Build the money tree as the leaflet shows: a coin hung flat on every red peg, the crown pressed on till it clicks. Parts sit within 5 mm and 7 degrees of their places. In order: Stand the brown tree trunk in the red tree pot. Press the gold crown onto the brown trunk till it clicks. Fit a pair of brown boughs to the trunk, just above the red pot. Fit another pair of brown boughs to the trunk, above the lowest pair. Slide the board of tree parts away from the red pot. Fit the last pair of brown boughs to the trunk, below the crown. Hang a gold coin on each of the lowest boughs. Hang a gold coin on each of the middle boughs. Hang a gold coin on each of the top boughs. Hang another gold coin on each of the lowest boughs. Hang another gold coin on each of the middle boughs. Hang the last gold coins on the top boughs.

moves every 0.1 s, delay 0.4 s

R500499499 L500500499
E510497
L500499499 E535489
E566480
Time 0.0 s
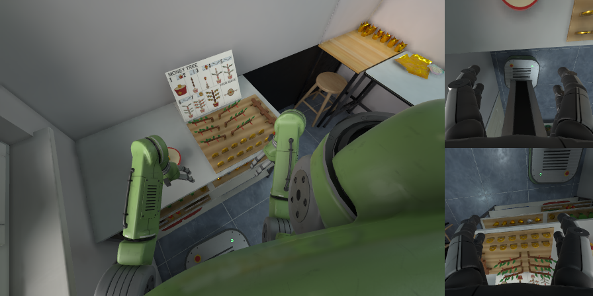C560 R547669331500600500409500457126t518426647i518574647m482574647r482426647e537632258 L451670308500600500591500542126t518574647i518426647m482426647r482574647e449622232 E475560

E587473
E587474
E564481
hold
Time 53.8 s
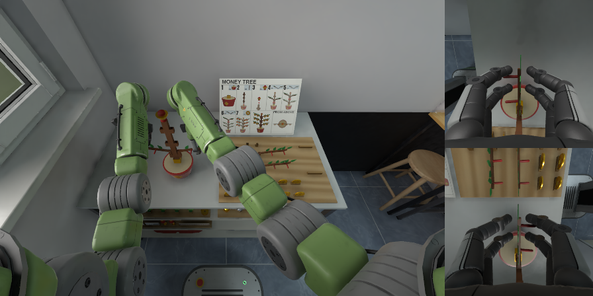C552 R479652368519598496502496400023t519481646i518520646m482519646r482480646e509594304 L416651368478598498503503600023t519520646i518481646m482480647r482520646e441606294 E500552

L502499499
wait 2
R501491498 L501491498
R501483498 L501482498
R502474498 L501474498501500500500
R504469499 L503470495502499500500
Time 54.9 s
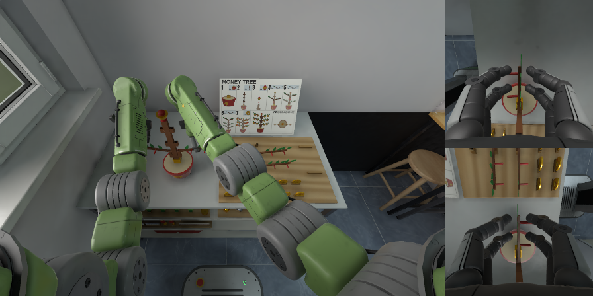C552 R479646367519598497502496400024t519480646i518520646m482520646r482480646e509591304 L416645367478598498503502600024t519520647i518480646m482480646r482520647e441603294 E500552

R545502499 L544504451510493501500
R546506499 L548507453509493502500
R546509500 L552508458508494503500
R547511500 L555509462508495503500
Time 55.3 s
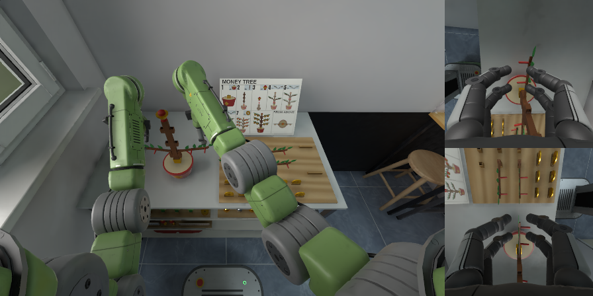C552 R488636368517598498502498400024t519480646i518520646m482520646r482480646e515588302 L423636357480597510495489599024t519520647i518480646m482480646r482520647e445606280 E500552

R548514499 L558510467507496503500
R549515498 L561511473505496503500
R550516498 L563511483503497503500
R552518498 L565512493501499502500
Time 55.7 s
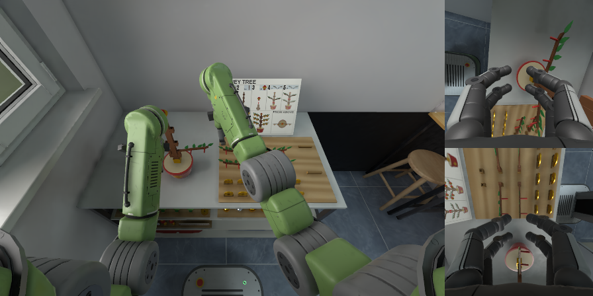C552 R504637369516599499501498400024t519480646i518520646m482520646r482480646e525592300 L439638341476595522487475596024t519520647i518480646m482480646r482520647e451616257 E500552

R553519498501501499500 L563513508497501501500
R553520497 L559515522494503500500
R551519497 L551517535491505498500e536490546
R547517497 L542518545489507495500
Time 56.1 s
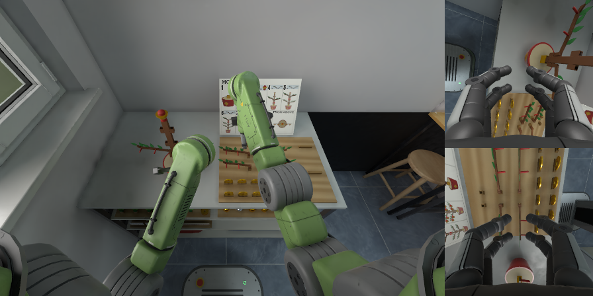C552 R527644368517599498501498400024t519480646i518520646m482520646r482480646e535599296 L467642328469590530483463591024t519520647i518480646m482480646r482520647e453620249 E500552

R542514497 L532518551487508493500
R538512498501500499500 L524518554486509493500
R531510498 L515516549488508493500
R523508498 L510513540490506493500
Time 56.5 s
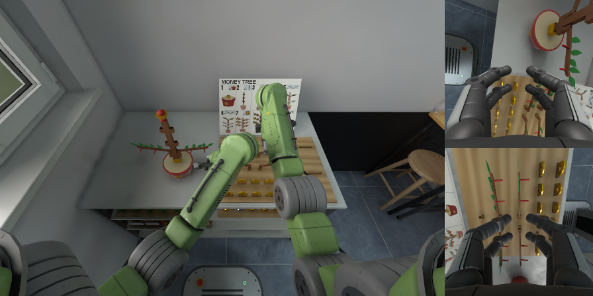C552 R550653368517599499500499400024t519480646i518520646m482520646r482480646e544606293 L491649336468592524487471595024t519520647i518480646m482480646r482520647e466617264 E500552

R516504498 L505509528494505494500
R510502498 L503505518497503496500
L501502508499502497500
R500498498
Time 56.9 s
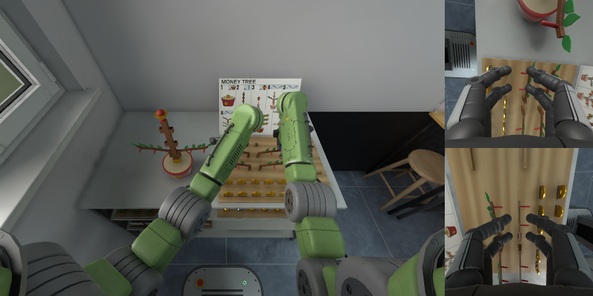C552 R566659367517599499500499400024t519480646i518520646m482520646r482480646e550609291 L502657357477597507496492600024t519520647i518480646m482480646r482520647e477610288 E500552

hold
R499499499
L499499500
L499499500500500500500
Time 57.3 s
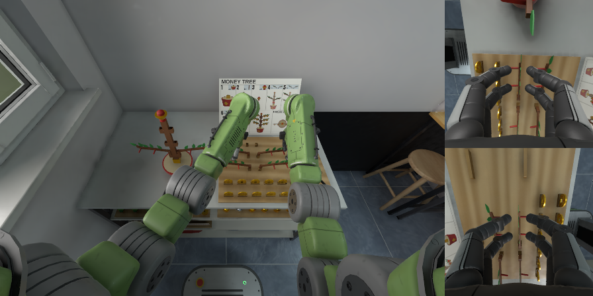C552 R571660366517598500500499400024t519480646i518520646m482520646r482480646e552610290 L505660366482598500500500600024t519520647i518480646m482480646r482520647e479606298 E500552

R498499499
R497499499
hold
hold
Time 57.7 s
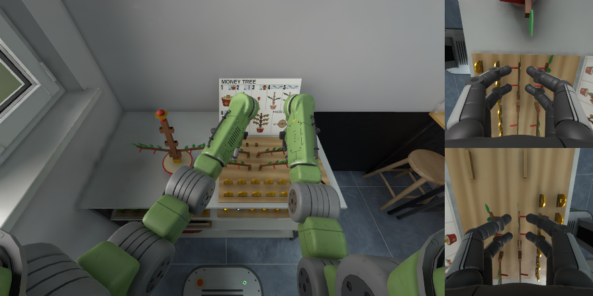C552 R571660367518598500500500400024t519480646i518520646m482520646r482480646e552610291 L505660366483598501501500600024t519520647i518480646m482480646r482520647e479606298 E500552

R499500499 L499501499
R499506499 L498507499
R499512499501500500500 L498513499
R499518498501501500500 L498520499
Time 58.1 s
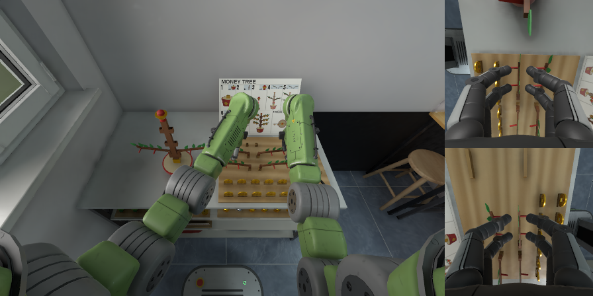C552 R571660367518598500500500400024t519480646i518520646m482520646r482480646e552610290 L505660366482598500501500600024t519520647i518480646m482480646r482520647e479606298 E500552

R499522498 L498523499
R499521498 L498522499
R499518499 L499519499
R499517499 L499517499
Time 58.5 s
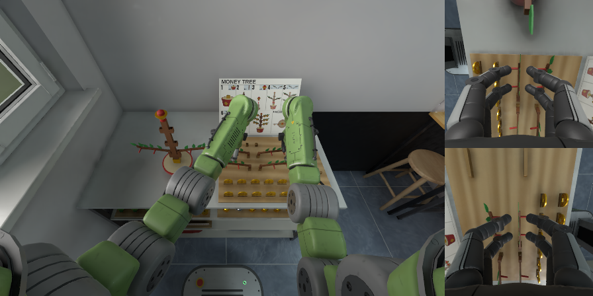C552 R571663367518598500500500400024t519480646i518520646m482520646r482480646e552612290 L504663366482598500501500600024t519520647i518480646m482480646r482520647e479608298 E500552

R499517499 L499516499
R500515499e500502500 L499514499
R499512499 L499512498500500500500
R499506498 L499507498
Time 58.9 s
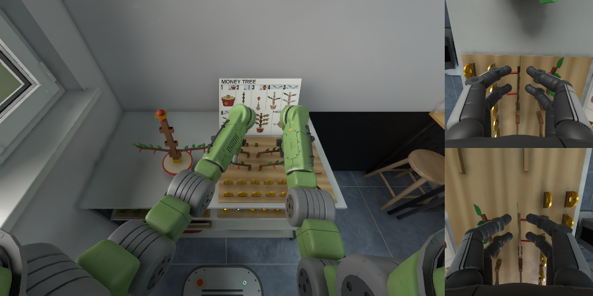C552 R571671366518598500499500400024t519480646i518520646m482520646r482480646e552616289 L504671366482598500501500600024t519520647i518480646m482480646r482520647e479611298 E500552

hold
hold
hold
hold
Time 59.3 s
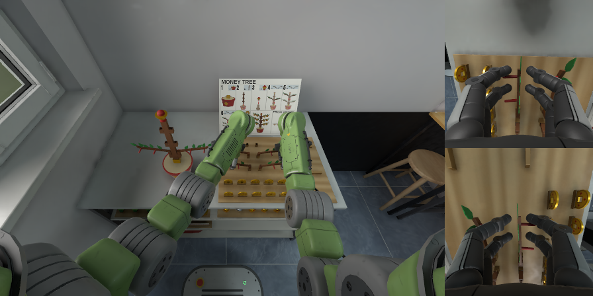C552 R571679367518598500499500400024t519480646i518520646m482520646r482480646e552618289 L504678366482598500500500600024t519520647i518480646m482480646r482520647e479613298 E500552

hold
L497499499
hold
hold
hold
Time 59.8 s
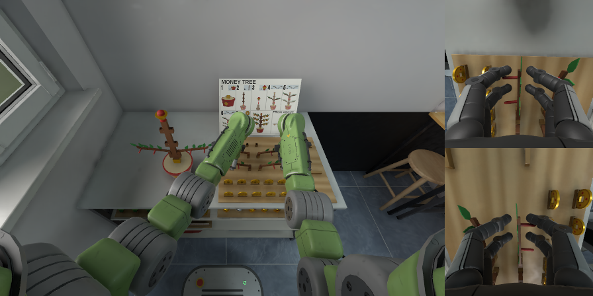C552 R571680366518598500499500400024t519480646i518520646m482520646r482480646e552618289 L504680366482598500500500600024t519520647i518480646m482480646r482520647e479614298 E500552

Rt500504500i500495500m500495500r500505500 L499500499t500495500i500505500m500504500r500495500
hold
Ri500495500m500495500 Lt500495500i500505500m500504500r500494500
Rt500504500i500495500m500495500r500505500 Lt500495500i500505500m500504500r500494500
Ri500495500m500495500r500505500 Lt500495500i500505500m500504500r500494500
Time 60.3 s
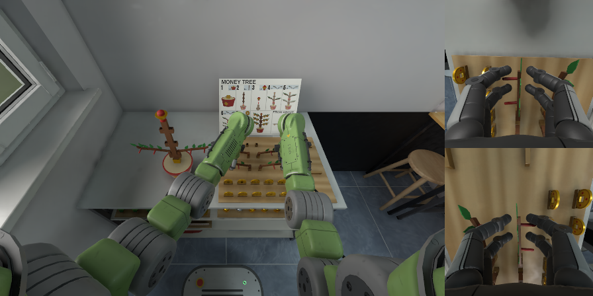C552 R571680366518598500499500400024t519481646i518520646m482520647r482480646e552618289 L504680366482598500500500600024t519519647i518480646m482480646r482520647e478614298 E500552

Rt500504500i500495500m500495500r500505500 Lt500495500i500505500m500504500r500494500
Rt500504501i500495500m500495500r500505500 Lt500495500i500505500m500504500r500494500
Rt500504501i500495500m500495500r500505500 Lt500495500i500505500m500504500r500494500
Rt500504500i500495500m500497500r500501500 Lt500500499i500500499m500504500r500499499
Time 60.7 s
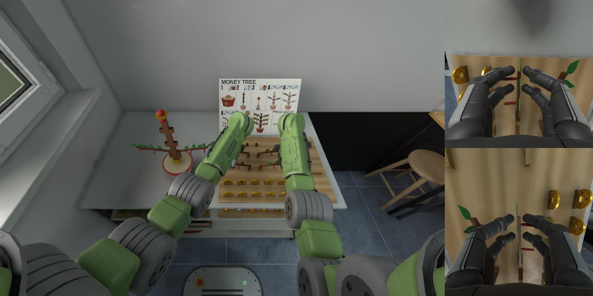C552 R571680366518598500499500400012t519486646i518514647m482514647r482486647e552618289 L504680366482598500500500600010t519512647i518486647m482485646r482513647e478614298 E500552

Rt500505498i500492497m500492497r500508497 Lt500495498i500508497m500505498r500492497
Rt500516491i500476486m500475486r500525486 L499499499t500483491i500525487m500522488r500475486
Rt500527483i500463473m500462473r500538473 Lt500473483i500538475m500535476r500462473
R499497499t500530480i500459468m500459468r500541468 L499497499t500470479i500543468m500540470r500457466
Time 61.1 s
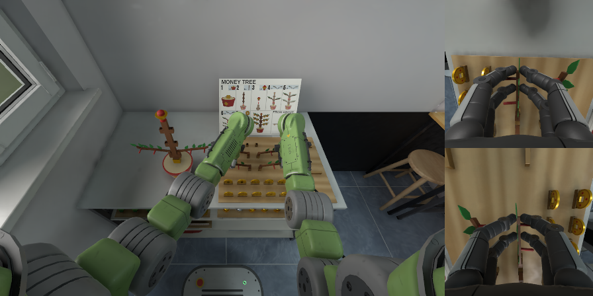C552 R571680366518598500499500400004t519490647i518510647m482510647r482490647e552618289 L504680366482598500500500600003t519508647i518489647m482488647r482508648e478614298 E500552

R499492499t500529481i500460469r500540469 L499492498t500471480m500540471r500458467
R499488499t500528481r500540470 L499488498t500472481r500459468
R499486499 L498486499
R499484499m500460470 L497485498t499476484i500535473m500540472
R498480498501500500500 L498477498503500501500r500460469
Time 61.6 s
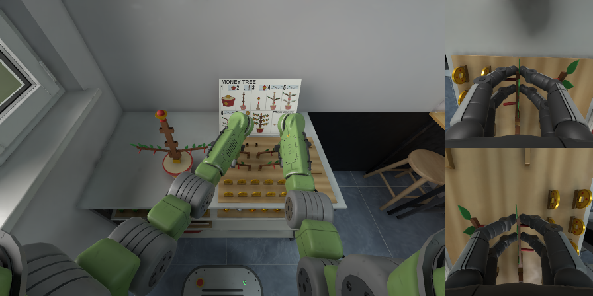C552 R571680366518598500499500400000t519492646i518507646m482508646r482492646e552618289 L504680366482598500500500600000t519506646i518490646m482491645r482506646e478614298 E500552

R493477495503500500500 L496473490506500502500t499475483
R485478490505500499500 L490470477511501504500
R475482484506500499500 L480472463514502506500m500540471
R466488479506500500500 L470477454513501505500
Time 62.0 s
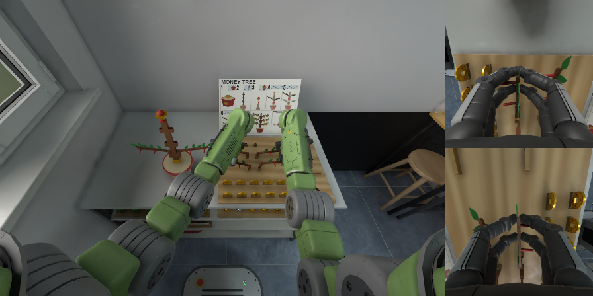C552 R571674366518598500500500400000t519492645i518507646m482507646r482492645e552616289 L503675366482598500501500600000t519502644i518496645m482490645r482505646e478613297 E500552

R459493477507500500500 L461485451509500503500r500459468
R454497476507500499500 L453490456505499501500m500539472
R453497474507500499500 L446493466502499499500r500458467
R452495473508501500500 L441496479501499497500
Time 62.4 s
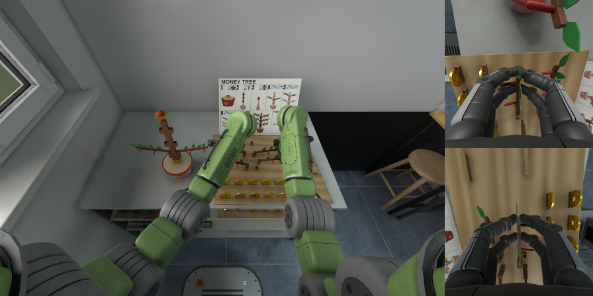C552 R565666363518598507500507400000t519493645i518507646m482507646r482492645e549617281 L499664358478596515503485599000t519502644i518496644m482491645r482506646e473619283 E500552

R454493475508500501500 L443498492501499496500
R461493478506500500500 L451500504502499497500i500537471m500538473
R470494483505500500500 L462503510503499499500
R480496489504500501500 L475504511502500500500i500536472
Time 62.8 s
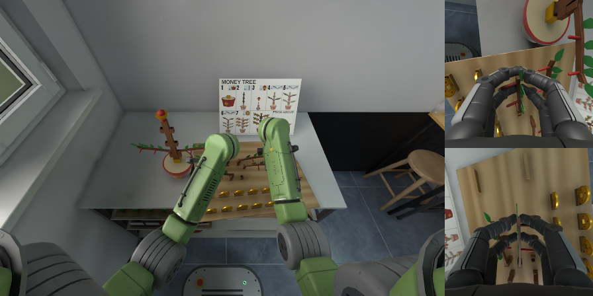C552 R547663354519596518500518402000t519493645i518507646m482507646r482492645e544622269 L481659341477594525503475597000t519502644i518495645m482491645r482506647e460626262 E500552

R489498494 L486502508502500500500t500478485
Li500539469
R499499498
R500499498
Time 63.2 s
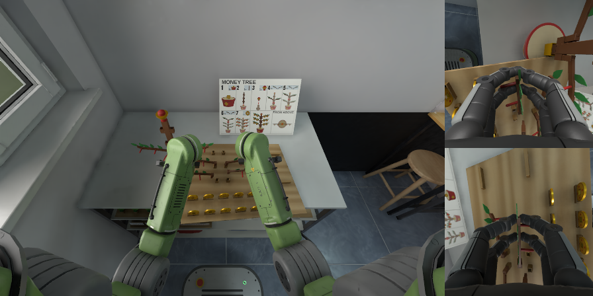C552 R532661346520594527500528404000t519493645i518507646m482507646r482492645e542625259 L462659341482594527500473596000t519500643i518496644m482491645r482506647e453629256 E500552

hold
hold
hold
R501500500 Li500541467
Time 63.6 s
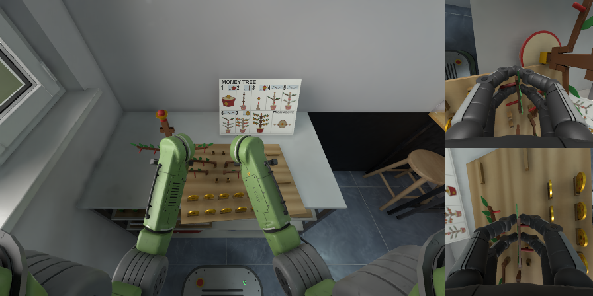C552 R527660344519594530500530405000t519493645i518507646m482507646r482492645e542625257 L456660344482594529500470596000t519499642i518493647m482491645r482506647e452630255 E500552

hold
hold
hold
R500498499 L500498499
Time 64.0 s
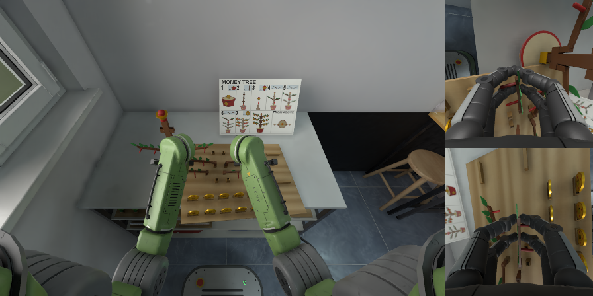C552 R527660344519594529500530405000t519493645i518507646m482507646r482492645e542625257 L456660344482594529500470596000t519498642i518492647m482491645r482506646e452630256 E500552

R500493499e500492499 L500493499e500492500
R500485499e500484499 L500486499e500484500
R500478499e500477500 L500478499r500458466e500476500
R500474498e500475500 L500473499m500538474e500474501
R500470499e499474501 L500469499e500473502
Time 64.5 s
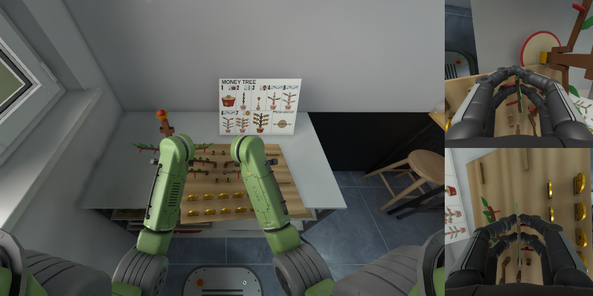C552 R527660344519594529500530405000t519493645i518507646m482507646r482492645e542625257 L456660344482594529500470596000t519498641i518492647m482491645r482506647e452630256 E500552

R500471499e499475501 L500471499e500475502
R500474499e500476501 L500475499e500476501
R500478499e500477500 L500478499e500477500
R500480499e500478500 L500480499e500478500
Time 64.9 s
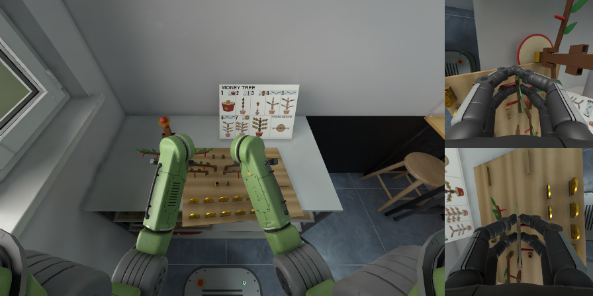C552 R527659344519594529500530405000t519493645i518507646m482507646r482492645e542626257 L456659344482594529500470596000t519498641i518492647m482491645r482506646e452630256 E500552

R500485499e500482499 L500485499e500482499
hold
hold
hold
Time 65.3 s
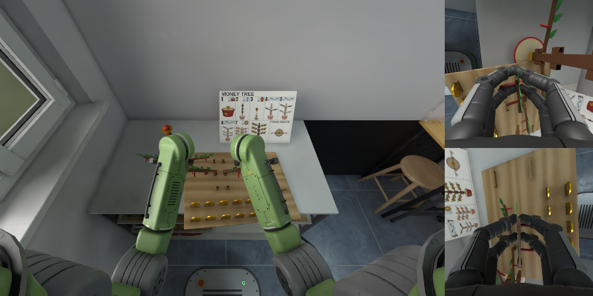C552 R527658344518594529500530405000t519493645i518507646m482507646r482492645e542624257 L456658344482594529500470595000t519498641i518492647m482491645r482506646e452629256 E500552

hold
hold
R494497501499500500500 L493497501499500500500
R486495504497500499500 L484495504497500500500
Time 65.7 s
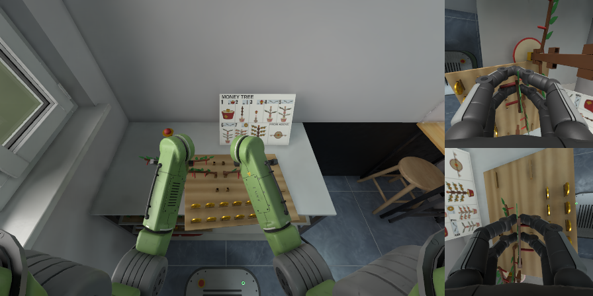C552 R527660344519594529500530405000t519493645i518507646m482507646r482492645e542624257 L456660344482594529500470596000t519498641i518492647m482491645r482506646e452629255 E500552

R475492508495500499500t500527482i500459468r500539471 L473493508495500500500
R466490510494500500500 L463491510493500500500
R458488512492500500500 L452489512492500501500
R453486512491500500500 L444487512491500501500
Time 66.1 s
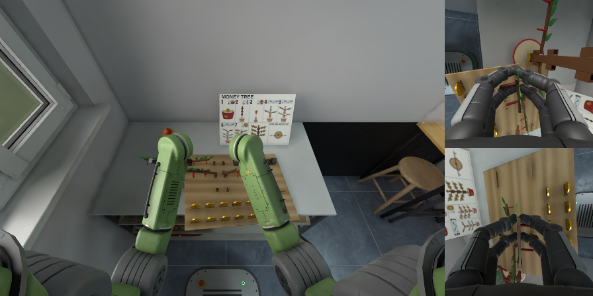C552 R525659344519594528500529404000t519493645i518507646m482507646r482492645e542624258 L454659344482594528500472596000t519498641i518492647m482491645r482506646e452629256 E500552

R450485511491500500500 L440485510490500500500
R451485510491500500500 L439485509491500500500
R453486512491500500500 L446486512491500501500
R457488516491500501500 L458488517491500501500
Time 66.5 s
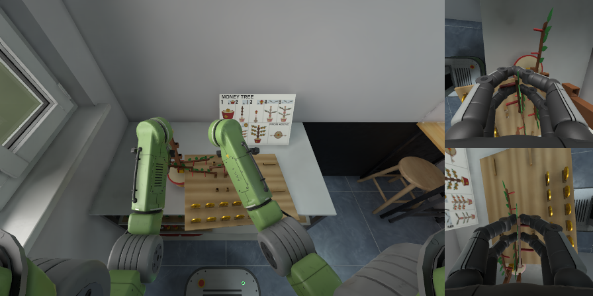C552 R510655349520596518500519402000t519492645i518507646m482507646r482492645e534617269 L437655349481597518500482598000t519498641i518492647m482491645r482506646e450624264 E500552

R467492521494500501500 L482492522493500501500
R477496525497500501500 L503496525496500501500
R487498521499500502500 L513498521
R493498514 L512497514
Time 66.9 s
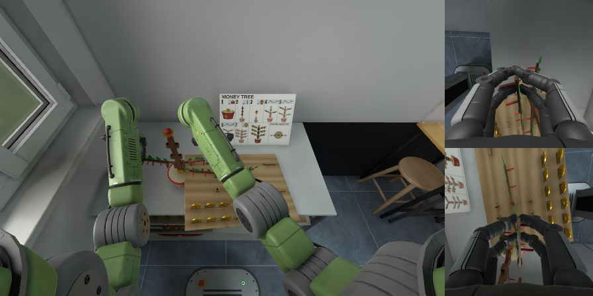C552 R490650354521598504500505400000t519492645i518507646m482507646r482492645e520605285 L413650354482598503500497600000t519498641i518492647m482491645r482506646e442614278 E500552

R498499505 L507497505
R500499500
L501499498
hold
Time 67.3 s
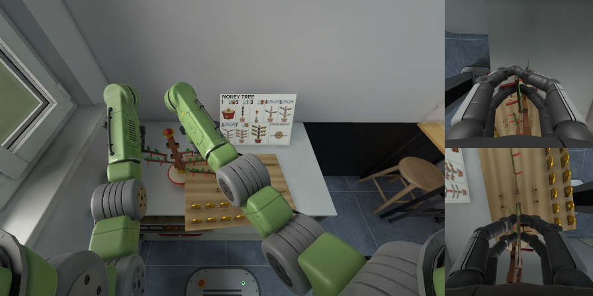C552 R481648362521598498499499400000t519492645i518507646m482507646r482492645e511595298 L413649362481598497500503600000t519498641i518492647m482491645r482506646e440606289 E500552

hold
hold
R503500499
R504499498
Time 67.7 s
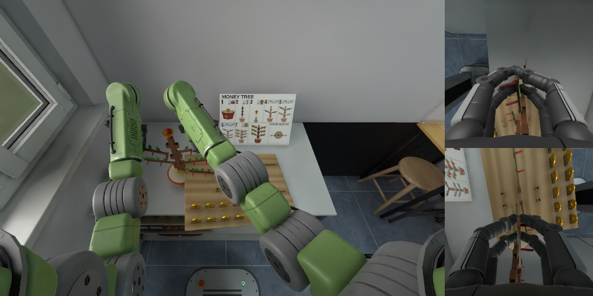C552 R479648364520598500499500400000t519492645i518507646m482507646r482492645e509594300 L413649364481598498500502600000t519498641i518492647m482491645r482506646e440606292 E500552

R503499498
hold
hold
hold
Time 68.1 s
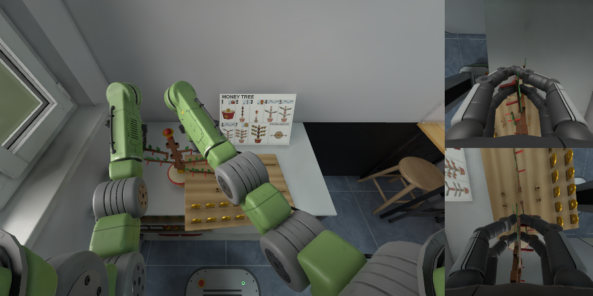C552 R480648364520598499499500400000t519492645i518507646m482507646r482492645e510595299 L413649364481598498500502600000t519498641i518492647m482491645r482506646e440606291 E500552

L501499499502502499500
R501499499500500499500 L501499499503504498500
R501499498 L500499499504506497500
R500499498499499499500 L500499499506507496500
L500499499505507496500
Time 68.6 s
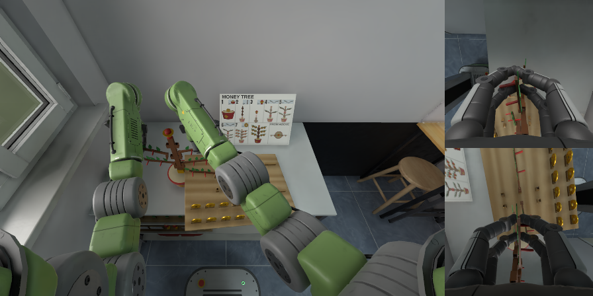C552 R480648364520598500499500400000t519492645i518507646m482507646r482492645e510595300 L413649364481598498500502600000t519498641i518492647m482491645r482506646e440606291 E500552

L500499498504505497500
hold
hold
R502499498
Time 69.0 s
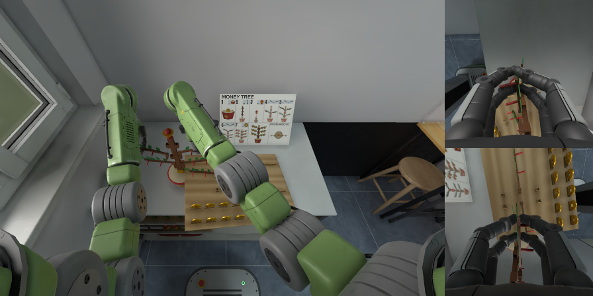C552 R480649364522598499500499400000t519492645i518507646m482507646r482492645e509594300 L413649364486599506508496600000t519498641i518492647m482491645r482506646e439609288 E500552

Lm500538474
R501499498 L501499499
hold
hold
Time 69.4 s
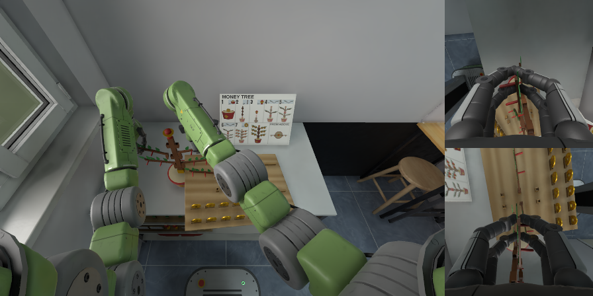C552 R480648364522598499500499400000t519492645i518507646m482507646r482492645e509594301 L413649364489599510513492599000t519498641i518492647m482491645r482506646e438610287 E500552

R501498498
R500498497
hold
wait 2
R502499500 L502499500
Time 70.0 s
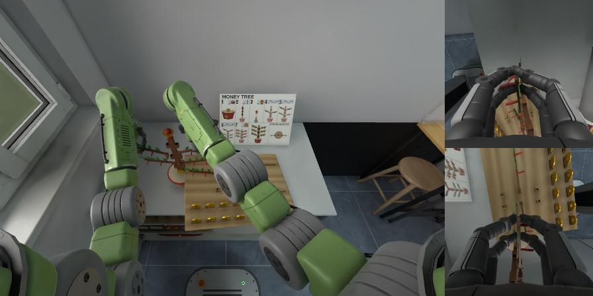C552 R480648364522598499500499400000t519492645i518507646m482507646r482492645e509594300 L413649364489599509513492599000t519498641i518492647m482491645r482506646e438610287 E500552

R501500502 L502500502
R501501503 L503500503500501500500
R501501503 L503500503
R501500503500500501500 L504499504
R501501503t499527483i500459467r500539472 L504499504
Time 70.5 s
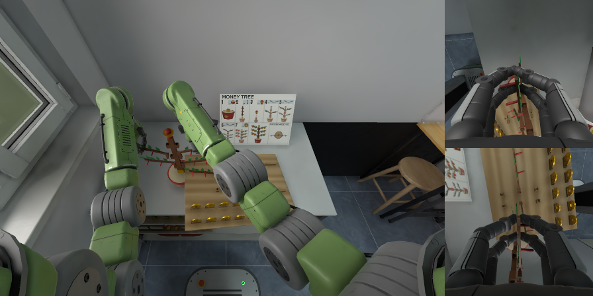C552 R479648364522598499500499400000t519492645i518507646m482507646r482492645e509593300 L413649365489599510513492599000t519498641i518492647m482491645r482506646e438610287 E500552

R501500503 L503499503
R501501503 L503500503
R501501502 L503500502
R501502501 L503502501
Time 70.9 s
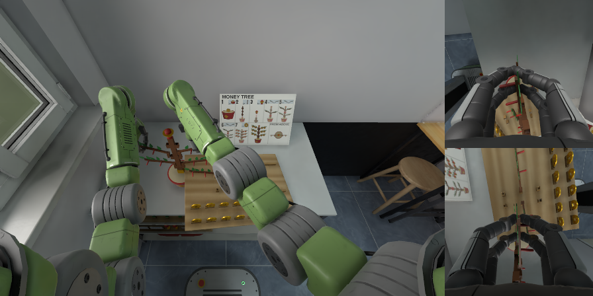C552 R479649366521598498500498400000t519492645i518507646m482507646r482492645e509593302 L414649367489599509513492599000t519498641i518492647m482491645r482506646e438610289 E500552

R501504500 L502503500
R501504499 L501504499
R502504498 L501505499r500458466
R502505498 L502505499
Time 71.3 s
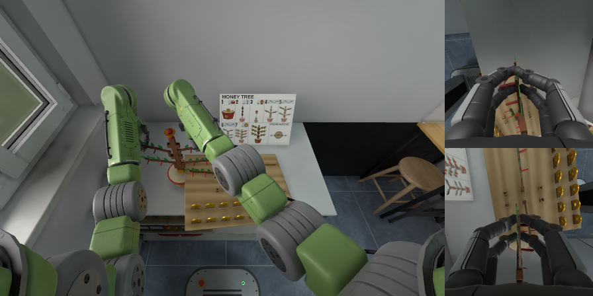C552 R479650368521598498500498400000t518492645i518507646m482507646r482492646e508592303 L415650368489599509513492599000t519498641i518492647m482491645r482506646e439610290 E500552

R501505498 L503505499
R501498498 L502497499
hold
R500499499
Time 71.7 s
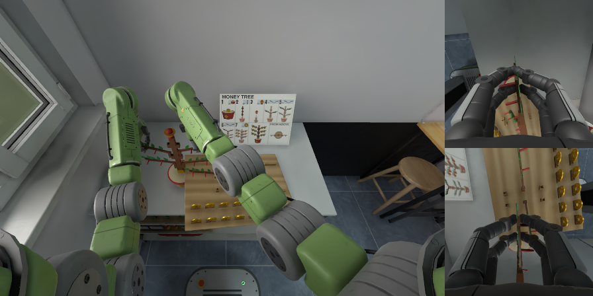C552 R479652368521598498500498400000t518492645i518507646m482507646r482492645e508593304 L415652369488599509513492599000t519498641i518492647m482491645r482506646e439611290 E500552

hold
hold
hold
R501494498 L503494498
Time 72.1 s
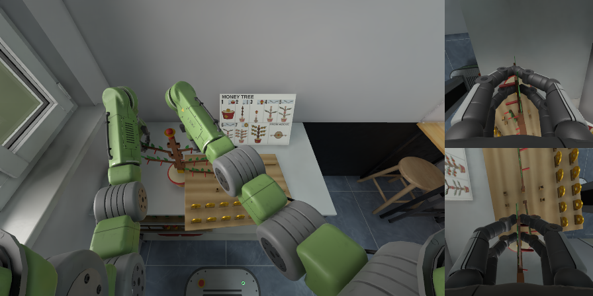C552 R479652368521598498500498400000t518492645i518507646m482507646r482492645e508593304 L415651369489599509513492599000t519498641i518492647m482491645r482506646e438610291 E500552

R502491498 L502491498
R503491493500500501500 L500491493
R504494488 L498494488t499480487
R504496487 L498496488501500499500
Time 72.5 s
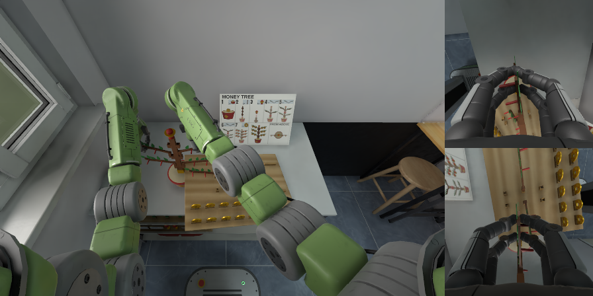C552 R479652368521598498500498400000t518492645i518507646m482507646r482492645e508593304 L415651369489599509513492599000t519498641i518492647m482491645r482506646e439610290 E500552

R504497489 L498498490
R503499493
hold
L501499499
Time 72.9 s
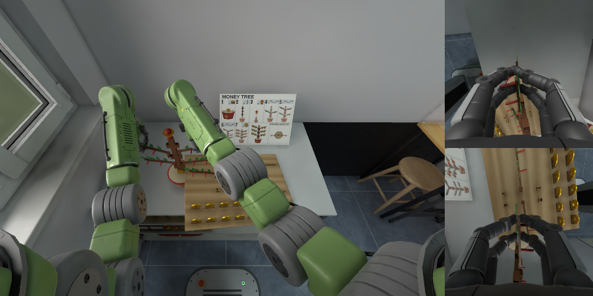C552 R480649365520598498500498400000t518492645i518507646m482507646r482492645e509593301 L414648366489599510513492599000t519498641i518492647m482491645r482506646e439610288 E500552

hold
hold
hold
R501499500 L502499500
